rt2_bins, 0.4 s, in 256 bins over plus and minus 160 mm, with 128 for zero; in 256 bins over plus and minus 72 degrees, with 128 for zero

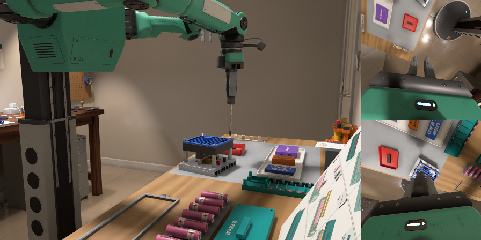R 588 108 247, -1 0 -100, 52 -86 -1, 29. L 415 341 442, 0 -1 -100, -96 -27 0, 18. Base. Camera 877 -852 309, -43 89 -15, 90 44 -1

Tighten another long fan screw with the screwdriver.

0 127 128 125 128 128 129 255 128 128 128 128 128 128 214 128 128 128
